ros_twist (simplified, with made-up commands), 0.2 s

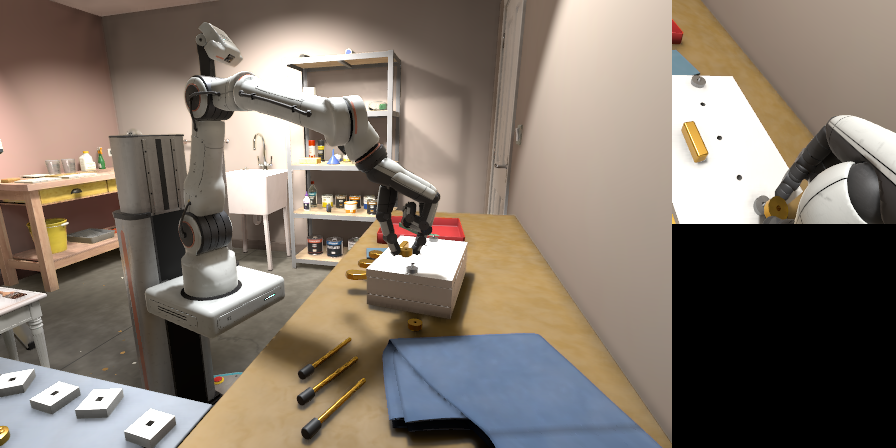R 637 64 145, 0 0 -100, 77 64 0, 10, tips 22 44 176, 22 87 178, 10 64 89, -14 60 80, -31 59 72. Base. Camera 931 -649 385, -54 81 -24, 84 55 -2

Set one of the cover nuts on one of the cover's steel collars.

twist: {linear: {x: 0.034, y: 0.048, z: -0.010}, angular: {x: -0.01, y: 0.02, z: 0.54}}
gripper: {position: 0.000}
thumb: {thumb_x: 0.000, thumb_y: 0.000, thumb_z: 0.000}
index: {index_x: 0.000, index_y: 0.000, index_z: 0.000}
middle: {middle_x: 0.000, middle_y: 0.000, middle_z: 0.000}
ring: {ring_x: 0.000, ring_y: 0.000, ring_z: 0.000}
little: {little_x: 0.000, little_y: 0.000, little_z: 0.000}
cmd_vel: {linear: {x: 0.000, y: 0.000}, angular: {z: 0.00}}
